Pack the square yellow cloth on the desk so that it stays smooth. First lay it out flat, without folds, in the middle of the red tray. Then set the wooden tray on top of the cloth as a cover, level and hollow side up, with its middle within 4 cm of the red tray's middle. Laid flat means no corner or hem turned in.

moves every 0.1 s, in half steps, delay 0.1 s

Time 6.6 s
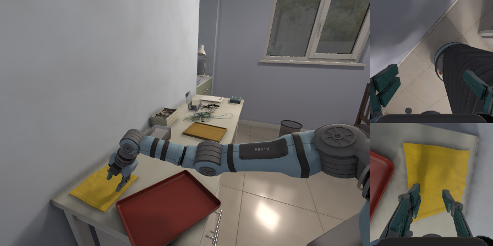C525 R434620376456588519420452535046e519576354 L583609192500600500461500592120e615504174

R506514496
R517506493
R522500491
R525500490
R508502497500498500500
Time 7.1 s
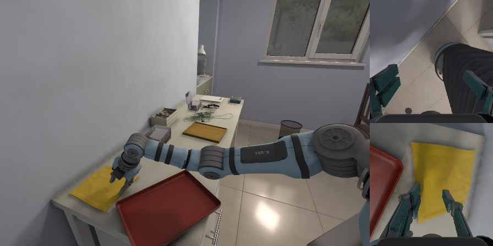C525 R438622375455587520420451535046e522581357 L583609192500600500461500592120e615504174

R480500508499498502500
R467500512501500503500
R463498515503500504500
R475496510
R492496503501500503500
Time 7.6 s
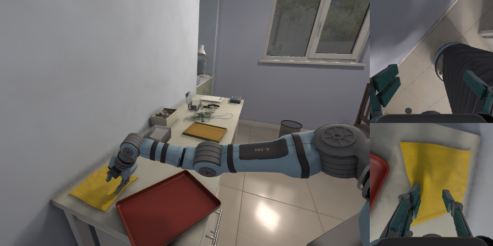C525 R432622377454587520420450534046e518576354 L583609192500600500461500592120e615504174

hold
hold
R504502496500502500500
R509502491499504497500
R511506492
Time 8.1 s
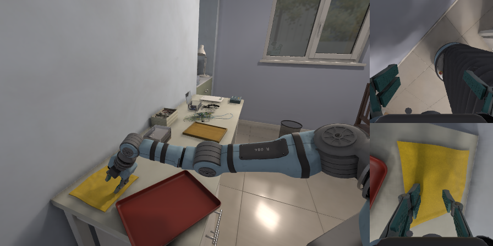C525 R433622377454586520421449535046e518576353 L583609192500600500461500592120e615504174

R507506495
R513504496
R522502491
R526502489
R523502489
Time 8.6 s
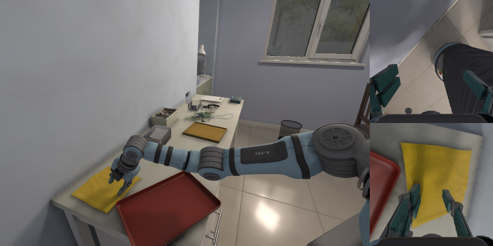C525 R437623374454586521421450535046e522581356 L583609192500600500461500592120e615504174

R505502498
R485502508500502500500
R476502512501502503500
R474500511
R473500513501500503500
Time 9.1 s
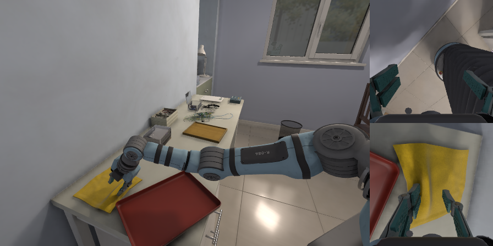C525 R435623375454586521422449536046e521581355 L583609192500600500461500592120e615504174

R477500511503500504500
R486500506
hold
hold
hold
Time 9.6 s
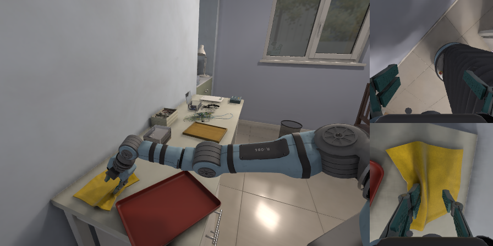C525 R431623377452585522422448535046e517575352 L583609192500600500461500592120e615504174

R500508500499500497460
R503514499496500494460
R503516499497500496460
R501514498
hold
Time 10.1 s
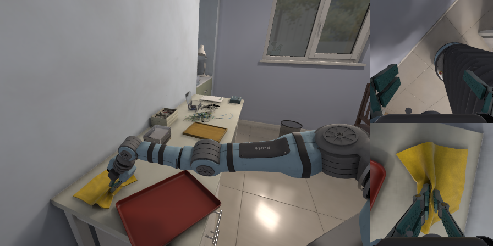C525 R432625377455587520421450536005e516573351 L583609192500600500461500592120e615504174

hold
hold
hold
R506478501
R512454499
R520446501497500496500
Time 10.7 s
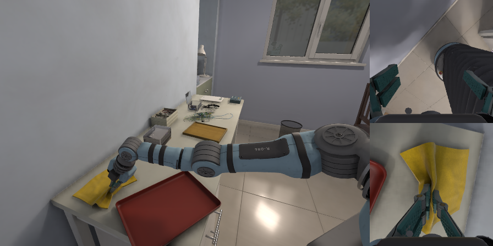C525 R432624377454586521421450536004e517575352 L583609192500600500461500592120e615504174

R528452503496500494500
R544466506496500489500
R558480509494500486500
R572492512489500481500
R584500511488502478500
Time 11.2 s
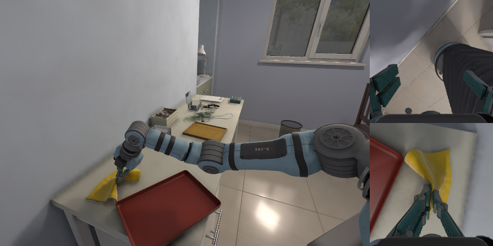C525 R442613377459589519419455537004e523579361 L583609192500600500461500592120e615504174

R588502504487506478500
R588502495487512478500
R584504484485516477500
R582504476482518478500
R578502466481522479500
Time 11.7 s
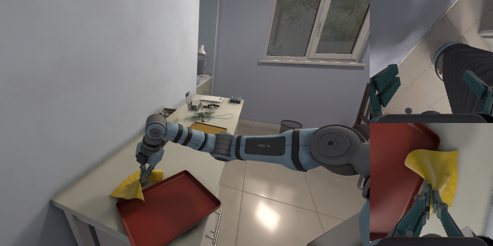C525 R464613377475596512417472548004e535579376 L583609192500600500461500592120e615504174

R573502454480524481500
R566504446479524480500
R559502440479524480500
R558502435480526483500
R554504433480524483500
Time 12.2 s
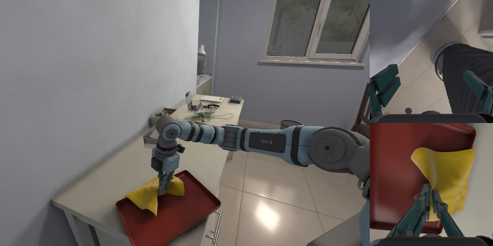C525 R483614363491600501426493567004e542575384 L583609192500600500461500592120e615504174

R553504431480522483500
R551508430481518484500
R544516435482510486500
R540522444484504487500
R526524462
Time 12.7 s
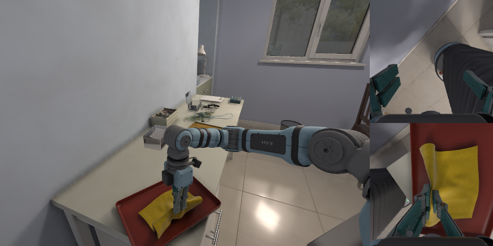C525 R497616345501599486439512579004e544577385 L583609192500600500461500592120e615504175

R515522479496502496500
R507512490
R502502496498500499500
R500500500498500499500
R500500500
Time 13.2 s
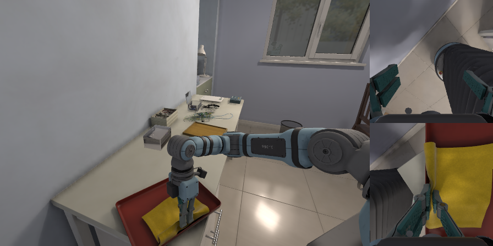C525 R501620339505598482441517579004e545581383 L583609192500600500461500592120e615504174

hold
R500500500500500500523
hold
hold
hold
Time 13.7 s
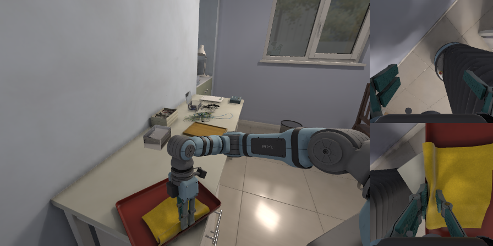C525 R501621339505598482441517579025e545581383 L583609192500600500461500592120e615504174

R500496500
R500476500504500502500
R498458504506500505500
R489460517510500507500
R477472533512500508500
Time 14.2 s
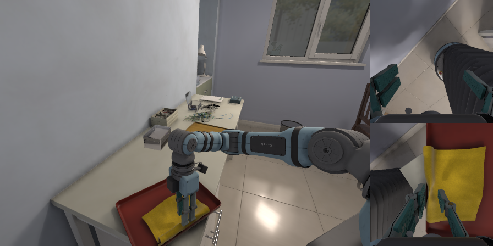C525 R500614340502599485440513579027e543579383 L583609192500600500461500592120e615504174

R465492547512498508500
R457512559512496508500
R456530561510494507500
R460540556506492505500
R467540544505494503500
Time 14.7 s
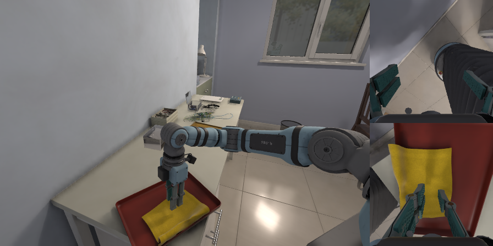C525 R490616354497600494437503578027e543577384 L583609192500600500461500592120e615504174

R476536530507496499500
R486532515511498496500
R493530505509500496500
R497518501506500496500
hold
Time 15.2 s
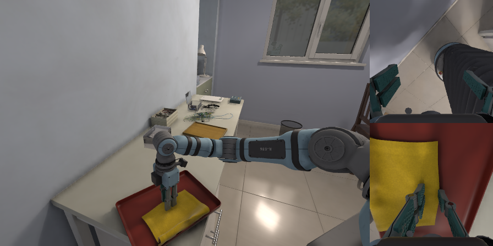C525 R485625360501600498435502576027e540584378 L583609192500600500461500592120e615504174

hold
hold
R499506502502500501490
R498506504502500501490
R497506505500500500490
